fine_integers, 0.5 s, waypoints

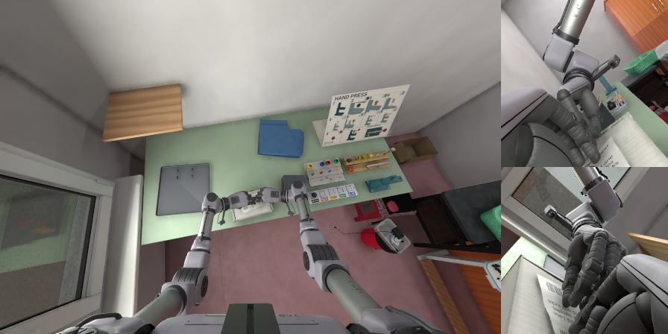R 378 -44 73, 4 55 -83, 8 83 55, 0, tips 21 44 80, 20 48 125, 5 43 74, -11 40 66, -27 37 60. L 362 -3 85, 14 -53 -84, -21 81 -55, 8, tips 15 -38 124, 22 -62 125, 5 -61 125, -11 -40 66, -27 -38 59. Base. Head 0 69. Camera 216 0 986, 36 0 -93, 0 -100 0
37766,-4443,7303,1377,29869,8963,0,2117,4413,8017,2045,4771,12470,500,4324,7402,-1129,3989,6590,-2699,3737,5973,36156,-301,8465,-3809,29147,-8667,820,1546,-3807,12357,2175,-6154,12510,500,-6099,12523,-1129,-3986,6567,-2706,-3768,5940,0,0,0,-16,12003

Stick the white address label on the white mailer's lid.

37560,-4493,6799,1365,29880,8793,0,2089,4445,8034,1943,3952,12165,500,4309,7465,-1121,3991,6580,-2710,3735,5965,35017,3425,8376,-3816,29178,-8616,1917,1453,-2690,12464,2121,-6092,12509,500,-6089,12464,-1149,-3976,6528,-2715,-3796,5976,-19,21,5,-103,12003
